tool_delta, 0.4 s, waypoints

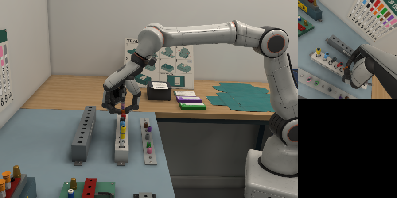R -69 408 988, 16 99 2, -99 16 -6, 1, tips 25 50 154, 26 81 156, 9 64 89, -14 61 80, -31 59 72. Camera 514, 2 33 94, 100 -6 0

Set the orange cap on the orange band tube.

R501500504478498500499t501506498i501493497m500500500r500500500l501500500
